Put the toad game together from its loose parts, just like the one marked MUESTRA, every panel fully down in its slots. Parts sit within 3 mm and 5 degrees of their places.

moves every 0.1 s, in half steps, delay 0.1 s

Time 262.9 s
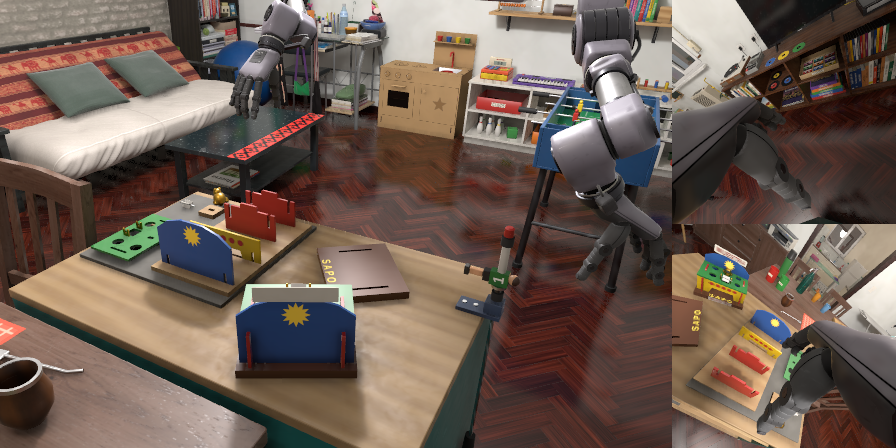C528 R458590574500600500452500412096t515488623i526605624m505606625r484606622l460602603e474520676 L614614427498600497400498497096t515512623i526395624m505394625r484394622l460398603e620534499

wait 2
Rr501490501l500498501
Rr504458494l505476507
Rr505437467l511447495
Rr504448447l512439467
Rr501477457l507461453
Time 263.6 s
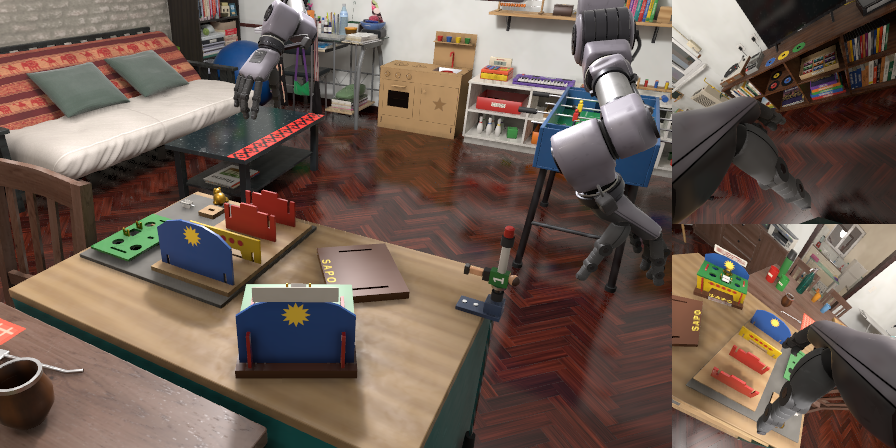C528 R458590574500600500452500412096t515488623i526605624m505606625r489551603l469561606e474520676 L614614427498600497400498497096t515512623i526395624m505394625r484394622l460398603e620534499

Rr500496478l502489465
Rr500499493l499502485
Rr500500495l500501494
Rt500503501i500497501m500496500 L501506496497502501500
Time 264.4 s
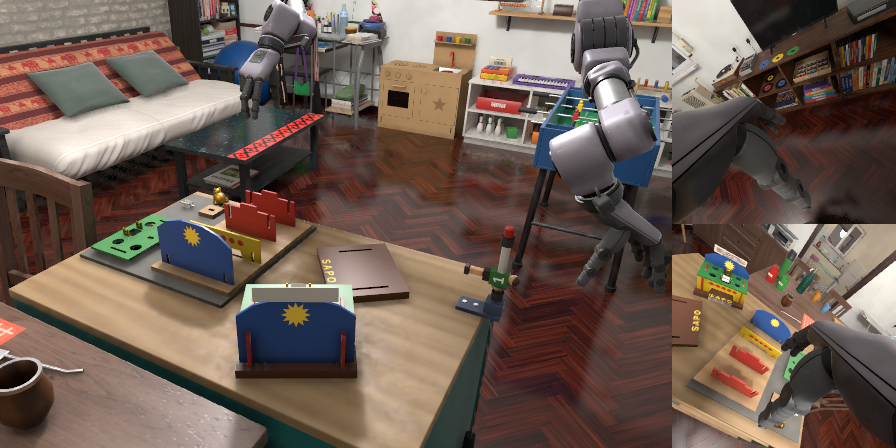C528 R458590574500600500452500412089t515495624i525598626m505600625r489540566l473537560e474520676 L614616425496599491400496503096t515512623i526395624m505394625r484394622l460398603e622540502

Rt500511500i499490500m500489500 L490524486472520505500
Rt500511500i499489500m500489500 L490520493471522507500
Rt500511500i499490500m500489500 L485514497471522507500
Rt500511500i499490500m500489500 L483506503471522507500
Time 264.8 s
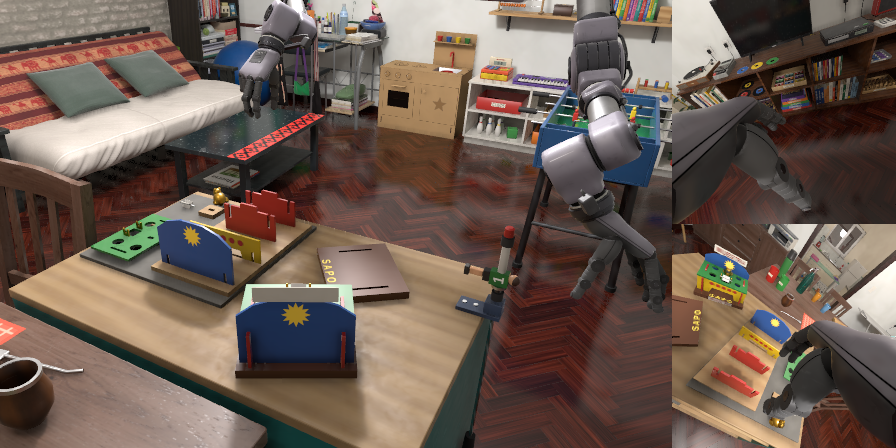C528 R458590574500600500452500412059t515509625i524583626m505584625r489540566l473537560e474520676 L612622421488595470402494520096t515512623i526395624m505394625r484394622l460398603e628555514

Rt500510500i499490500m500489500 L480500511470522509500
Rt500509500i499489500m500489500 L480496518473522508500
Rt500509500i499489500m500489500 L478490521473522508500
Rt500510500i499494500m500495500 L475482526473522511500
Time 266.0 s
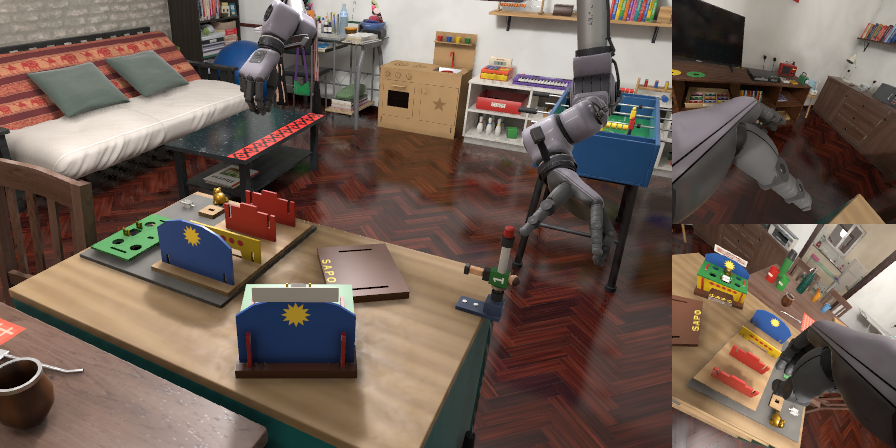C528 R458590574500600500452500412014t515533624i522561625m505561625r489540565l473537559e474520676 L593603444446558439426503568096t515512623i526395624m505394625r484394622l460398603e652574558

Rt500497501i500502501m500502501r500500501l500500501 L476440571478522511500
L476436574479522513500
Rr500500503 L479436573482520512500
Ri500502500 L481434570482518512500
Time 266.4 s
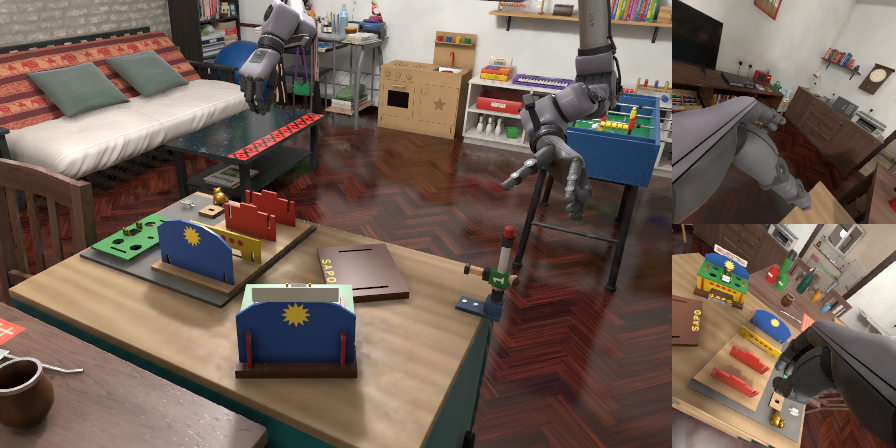C528 R458590574500600500452500412015t515532624i522562626m505562625r489540565l473538559e474520676 L587588460432543441438509578096t515512623i526395624m505394625r484394622l460398603e659573571

L483432571482518512500
L485434572482518512500
L488434571483518510500
L490438564486516510500
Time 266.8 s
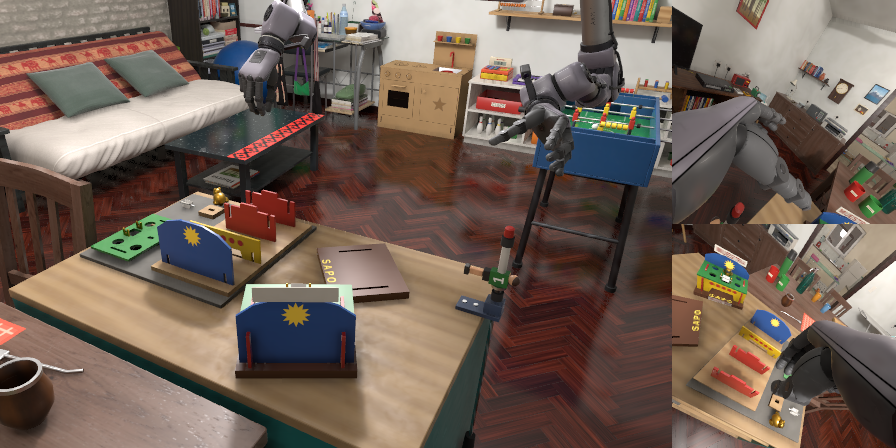C528 R458590574500600500452500412017t515531625i522563625m505563625r489540566l473538559e474520676 L583573477422530445447515584096t515512623i526395624m505394625r484394622l460398603e665571583

L493442556486514510500
L493452546489510509500
L495464535493508507500
L498478521495506504500
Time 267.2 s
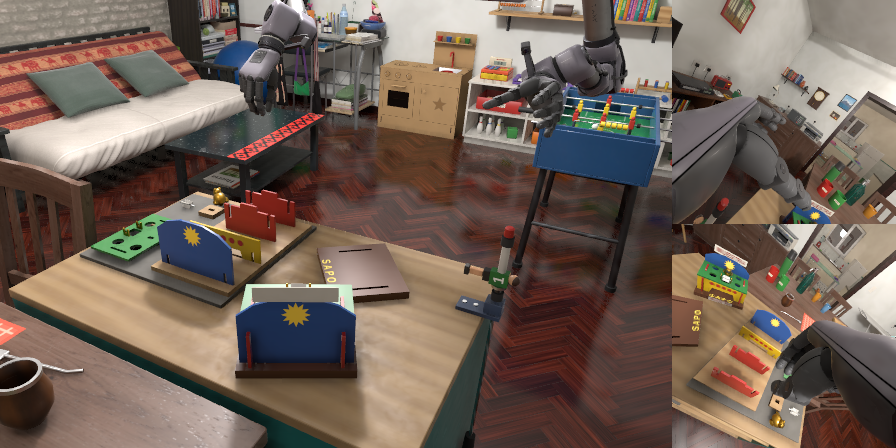C528 R458590574500600500452500412017t515531625i522563625m505563625r489540566l473538559e474520676 L581561488416520450454520586096t515512623i526395624m505394625r484394622l460398603e669568589

hold
L499500502
hold
hold
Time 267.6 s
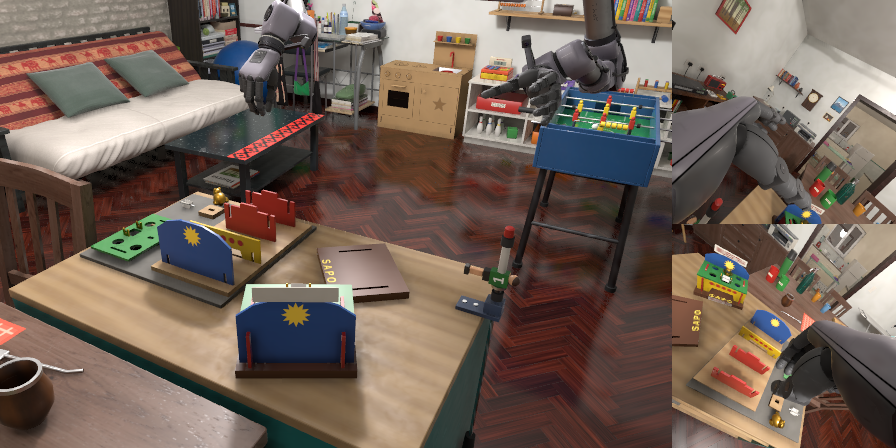C528 R458590574500600500452500412017t515531625i522563625m505563625r489540566l473538559e474520676 L580559490414518452455521587096t515512623i526395624m505394625r484394622l460398603e670568590

hold
R484506501498502506500
R466512504497504515500
R454520507495504521500 L501500498
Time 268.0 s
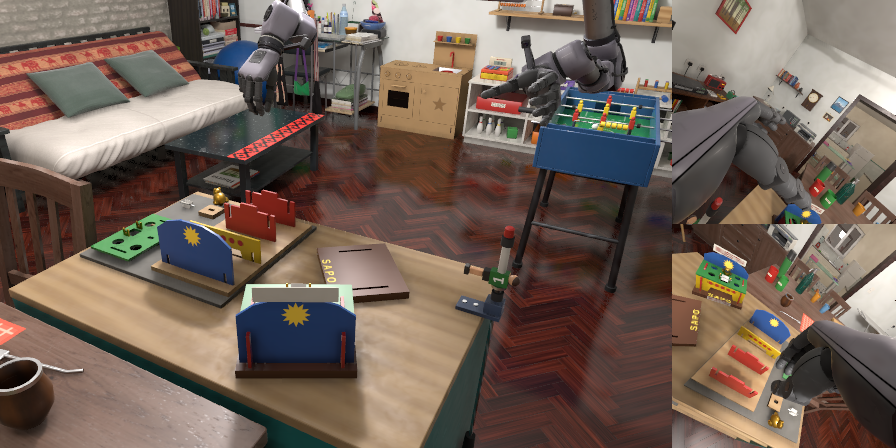C528 R457590575498600499452499412017t515531625i522563625m505563625r489540566l473538559e476523676 L580559490414518452455521587096t515512623i526395624m505394625r484394622l460398603e670568590

R449530511496506527500
R449546514500508532500
R462564513506510533500
R485582504513510531500
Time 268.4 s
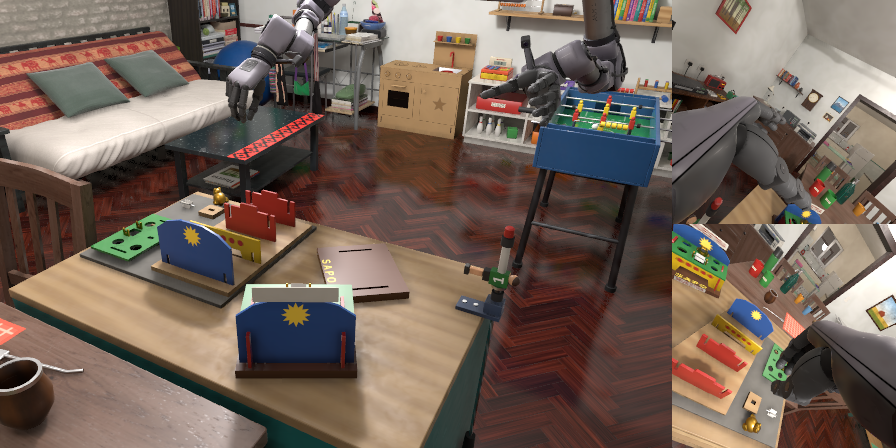C528 R444599577476597499449486415017t515531625i522563625m505563625r489540566l473538559e497549674 L580559490415518451455521587096t515512623i526395624m505394625r484394622l460398603e669568590

R510588490519506525500
R532590474521502519500
R551578460521498512500
R561562450520494506500
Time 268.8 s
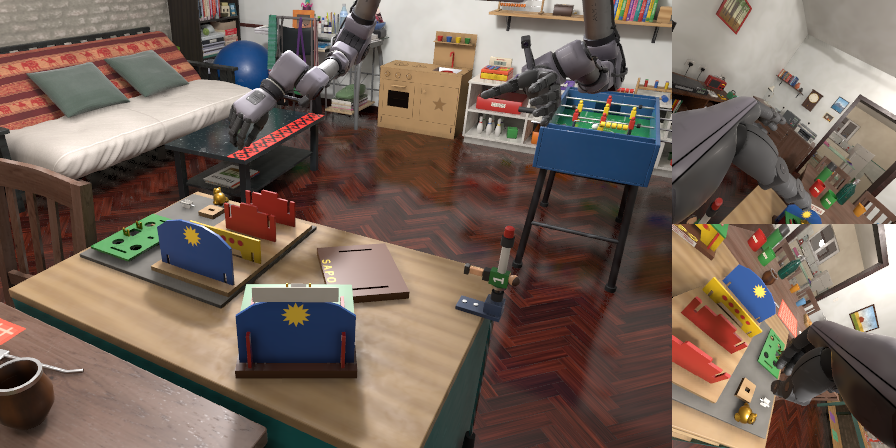C528 R447618574461591513448489415017t515531625i522563625m505563625r489540566l473538559e524571654 L580559490415518451455521587096t515512623i526395624m505394625r484394622l460398603e669568590

R563552446519492504500
R553548454515494503500
R537544467509496501500
R518542484
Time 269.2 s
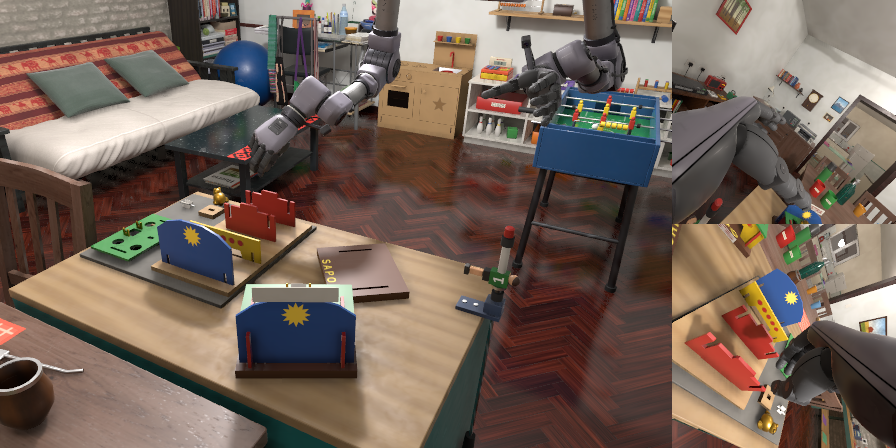C528 R459629564457588522452499412017t515531625i522563625m505563625r489540566l473538559e538576638 L580559490415518451455521587096t515512623i526395624m505394625r484394622l460398603e669568590

R506538495501498498500
R500524500
hold
R499500502
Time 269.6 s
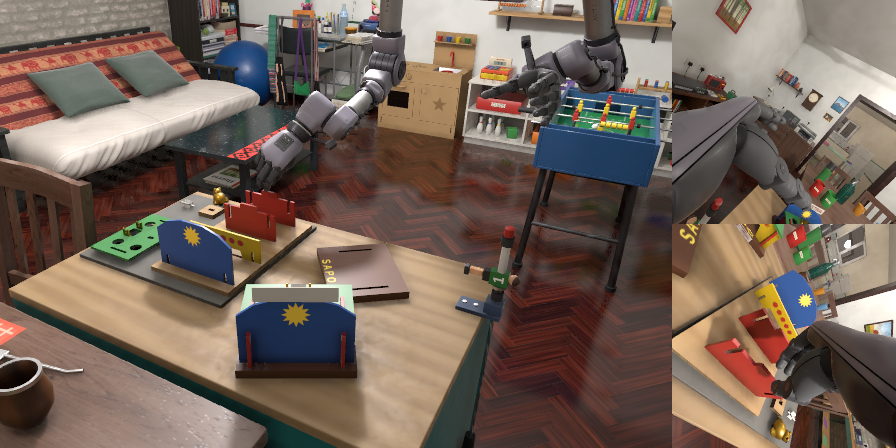C528 R461636563457587523453500412017t515531625i522563625m505563625r489540566l473538559e538576637 L580559490415518451455521587096t515512623i526395624m505394625r484394622l460398603e670568590

hold
hold
hold
R503516499
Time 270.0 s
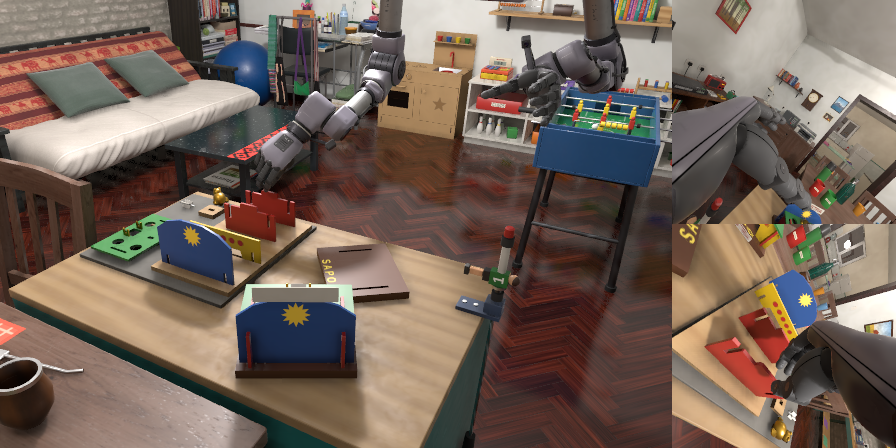C528 R461635563457588523453500412017t515531625i522563625m505563625r489540566l473538559e538576637 L580559490414518452455521587096t515512623i526395624m505394625r484394622l460398603e670568590

R506530499499500502500
R506538499
R503540499
R500534500
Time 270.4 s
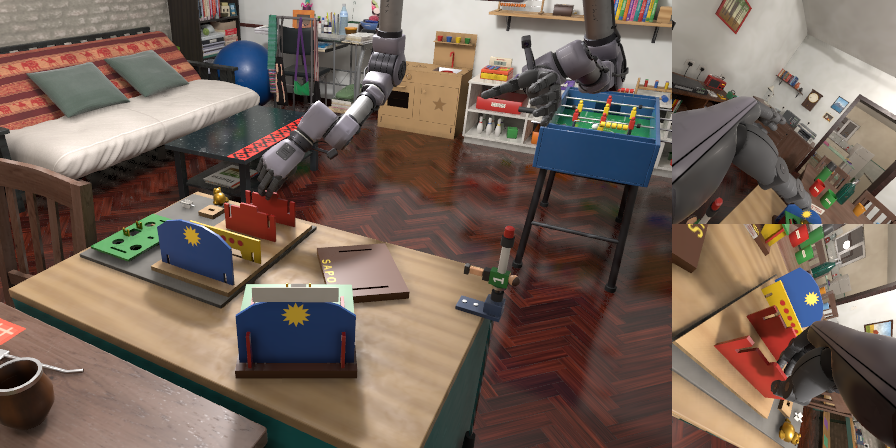C528 R461643563457587523453500412017t515531625i522563625m505563625r489540566l473538559e538576635 L580559490414518452455521587096t515512623i526395624m505394625r484394622l460398603e670568590

R500524500
hold
R500502500
hold
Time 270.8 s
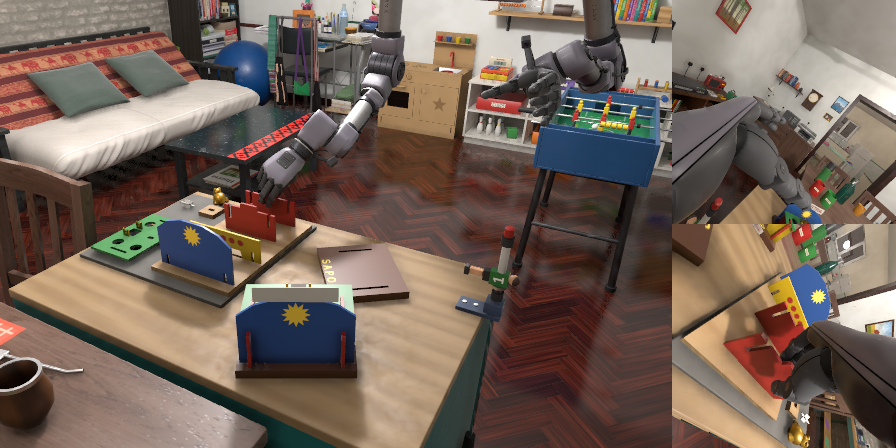C528 R461647563457587522453500412017t515531625i522563625m505563625r489540566l473538559e538576634 L580559490414518452455521587096t515512623i526395624m505394625r484394622l460398603e670568590

Rt500504500i500496500m500496500
Rt500506500i500495500m500495500
Ri500495500m500494500
Rt500505500i499495500m500494500
Rt500505500i499495500m500494500
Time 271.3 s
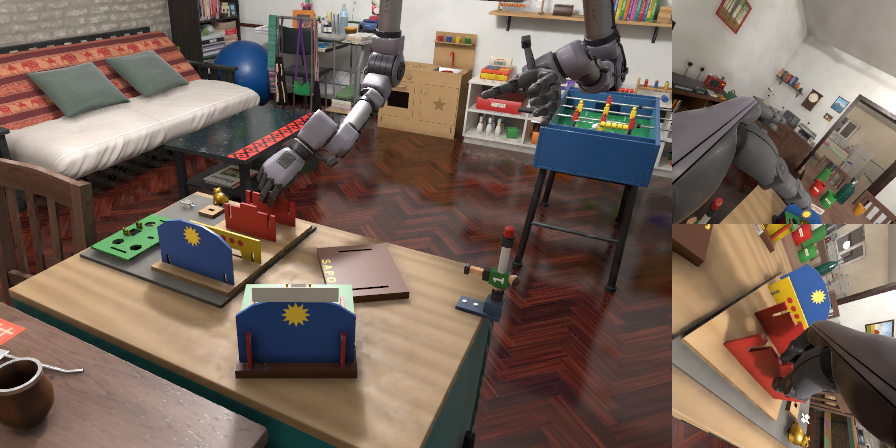C528 R461647563457587522453500411006t515537625i521558626m505556626r489540566l473538559e538576634 L580559490414518452455521587096t515512623i526395624m505394625r484394622l460398603e670568590

Rt500505500i499494500m500494500
Rt500502499i500498500m500498499
Rt501508497i500497498m500496497r500500499l500500499
Rt501514494i500495497m500495496r500500497l500500497
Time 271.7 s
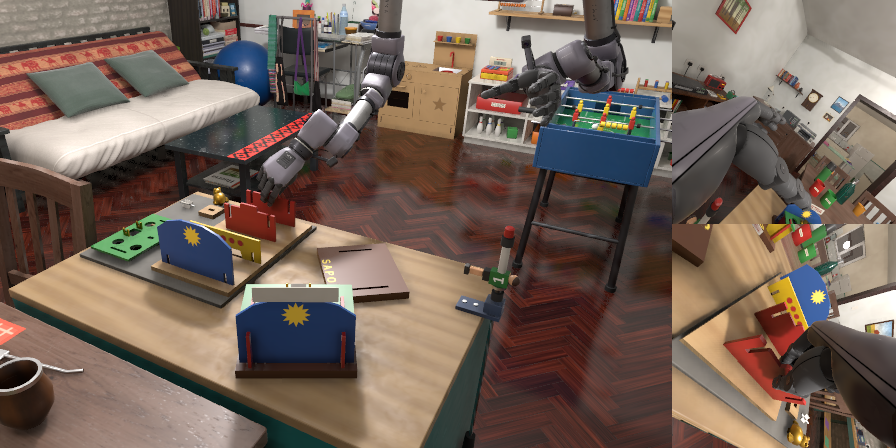C528 R461646563457587522453500411003t515537625i521555626m505554626r489540566l473538559e538576634 L580559490414518452455521587096t515512623i526395624m505394625r484394622l460398603e670568590

Rt502517494i500494497m500493496
R498496499t501515495r500500497
R498490499i499493497r500500497l500500498
R502480501l500500498
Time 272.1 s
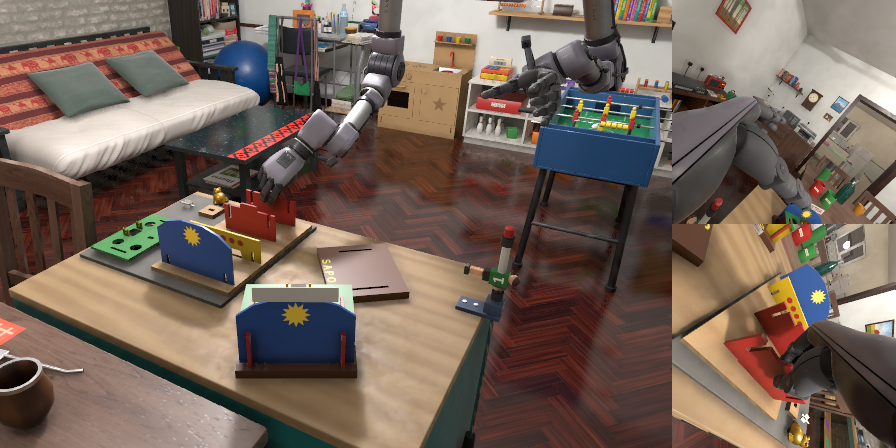C528 R461646563457587522453500411001t515538624i521555625m505554625r489540563l473538556e538576634 L580559490414518452455521587096t515512623i526395624m505394625r484394622l460398603e670568590

R505470503r500500497l500500498
R515464513t502514495r500501497l500501498
R532460524
R544460535r500501497l500501498
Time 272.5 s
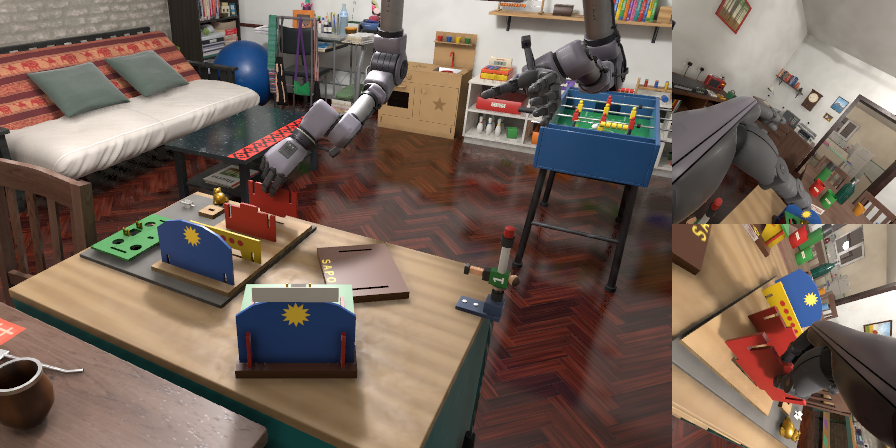C528 R464639565457587522454499411001t515539624i521555625m505554625r488541559l473538554e540576637 L580559490414518452455521587096t515512623i526395624m505394625r484394622l460398603e670568590

R546460536
R539464532
R534470525r500501499l500501499
R522480517
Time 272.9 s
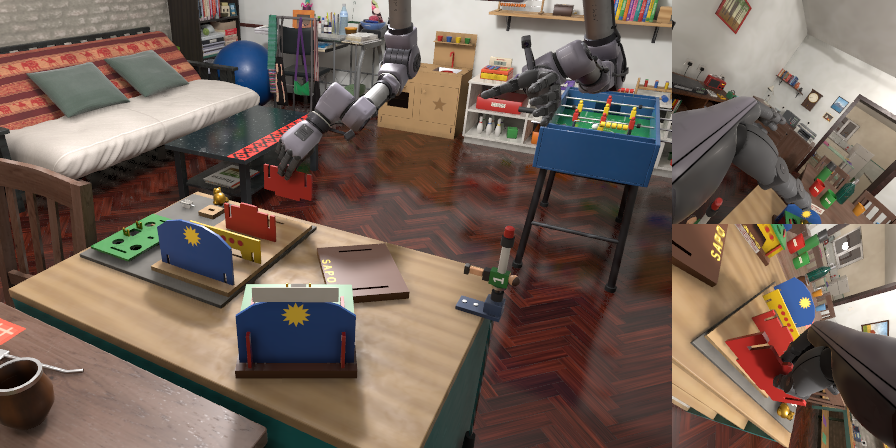C528 R474630573457587522454499411001t515539624i521555625m505554625r488542556l473539552e552573647 L580559490414518452455521587096t515512623i526395624m505394625r484394622l460398603e670568590

hold
hold
hold
hold
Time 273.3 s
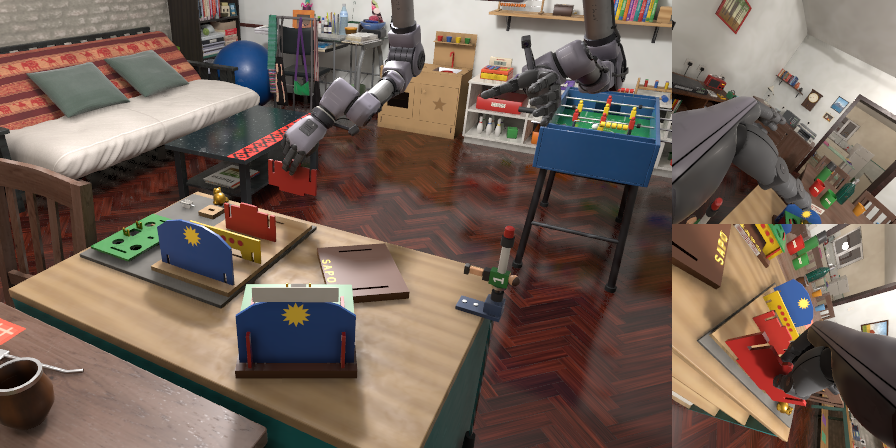C528 R475629574457587522453500412001t515539624i521555625m505554625r488542556l472540552e553572648 L580559490414518452455521587096t515512623i526395624m505394625r484394622l460398603e670568590

hold
B498499506
B495498516
B491496528
B487494539
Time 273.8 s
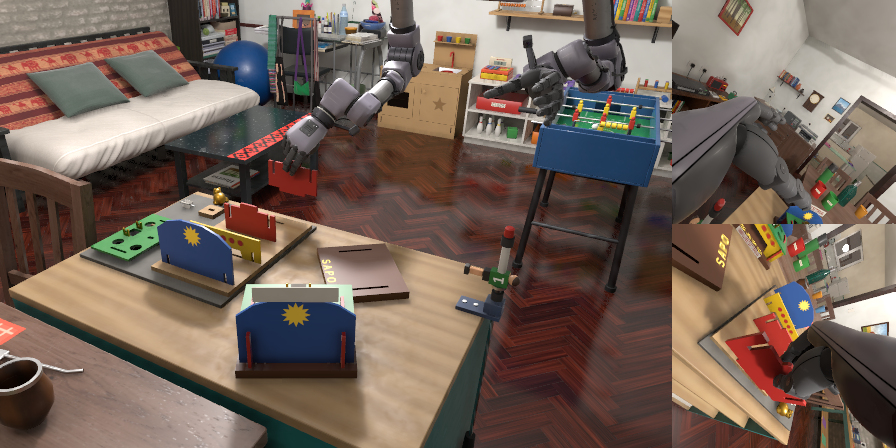C528 R476629572456587521456500410001t515539624i521555625m505554625r488542556l472540552e552572648 L584559491416518449452521585096t515512623i526395624m505394625r484394622l460398603e671568595

B484493548
B482491557
B480490564
B478489570
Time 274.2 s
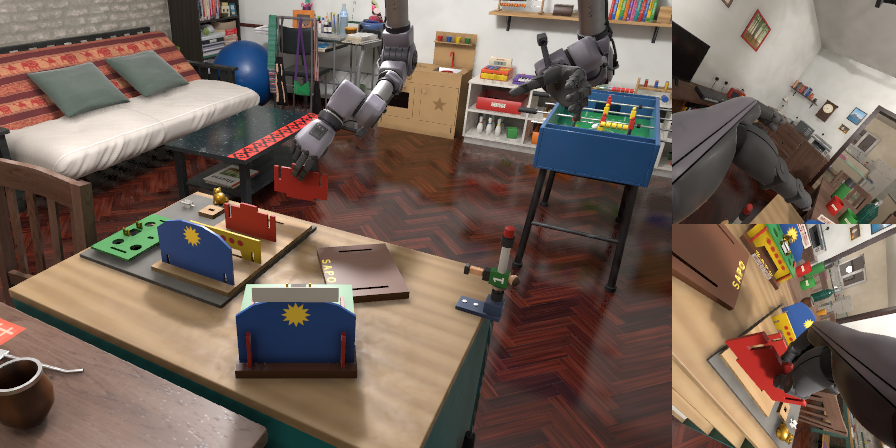C528 R482629564454587515468500405001t515539624i521555625m505554625r488542556l472540552e547572650 L600559498423518438442521579096t515512623i526395624m505394625r484394622l460398603e672568611

B476488574
B475488577
B475488578
B476488577
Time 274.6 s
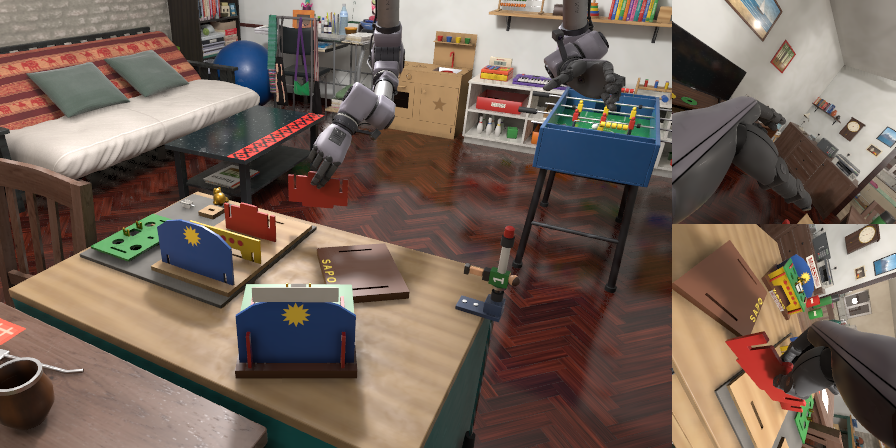C528 R496629551451587503493500400001t515539624i521555625m505554625r488542556l472540552e537572650 L627559517441519421424521562096t515512623i526395624m505394625r484394622l460398603e667567648

B477488573
B478489570
B480490563
B482492554
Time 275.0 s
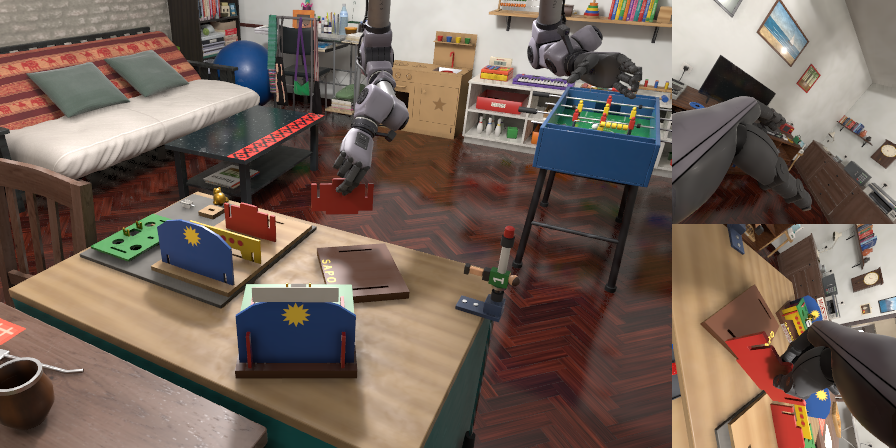C528 R511629543452587492516500401001t515539624i521555625m505554625r488542556l472540552e529572648 L646559539460519410412521543096t515512623i526395624m505394625r484394622l460398603e657567674

B485493546
B489495536
B492496527
B495498515
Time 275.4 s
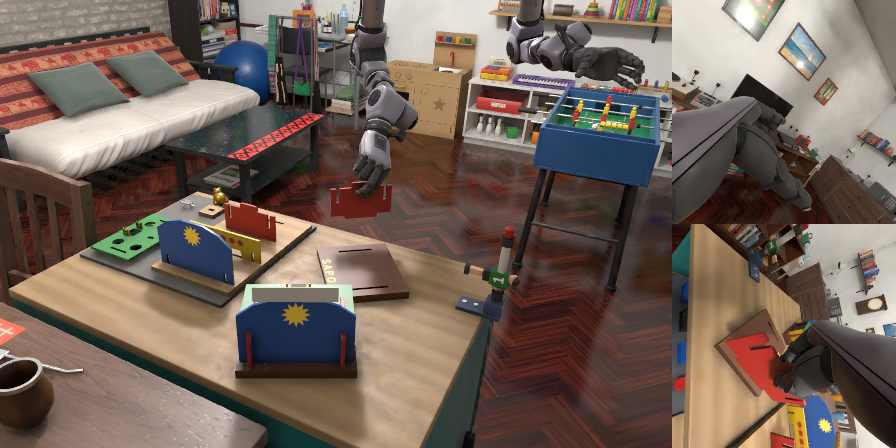C528 R520629539453587486528500404001t515539624i521555625m505554625r488542556l472540552e525572647 L654559553473518406407521531096t515512623i526395624m505394625r484394622l460398603e648568687

hold
hold
hold
hold
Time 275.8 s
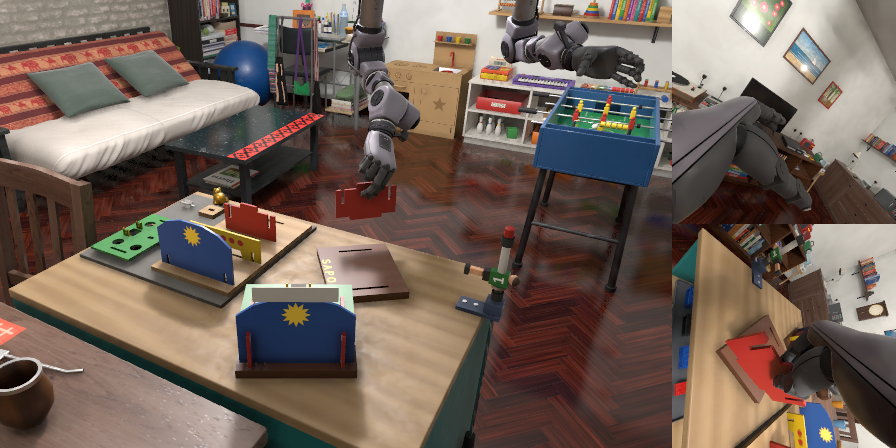C528 R522629539454587485530500405001t515539624i521555625m505554625r488542556l472540552e524572647 L655559555474518405407521529096t515512623i526395624m505394625r484394622l460398603e648568688

hold
hold
R493510485500502500500
R486520471502504501500
R481528460503508502500
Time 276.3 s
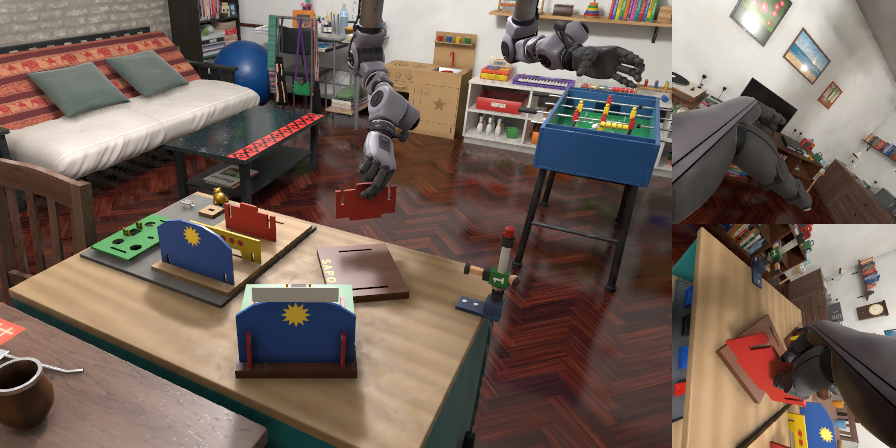C528 R521631537453587486529500404001t515539624i521555625m505554625r488542556l472540552e523573643 L655559555474518405407521529096t515512623i526395624m505394625r484394622l460398603e647568688

R481534458504510501500
R484538460504510501500
R485538468502508501500
R491532484
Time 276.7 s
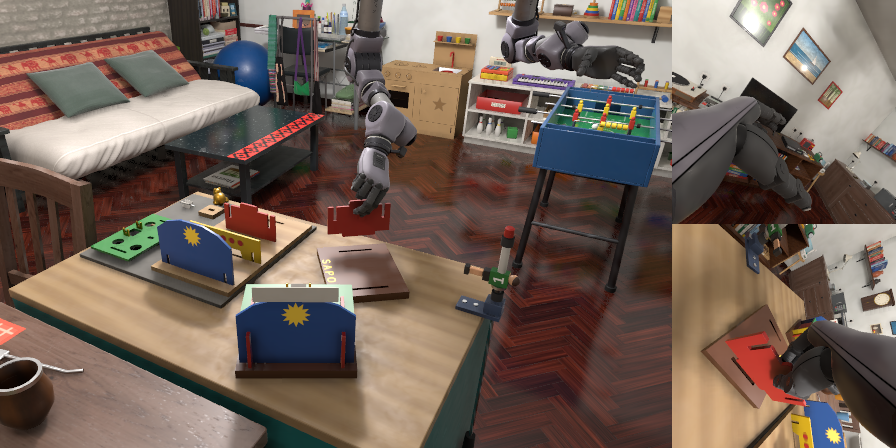C528 R517638529452587491523503403001t515539624i521555625m505554625r488542556l472540552e522575634 L655559555474518405407521529096t515512623i526395624m505394625r484394622l460398603e647568688

R496528495
R500514500
hold
hold
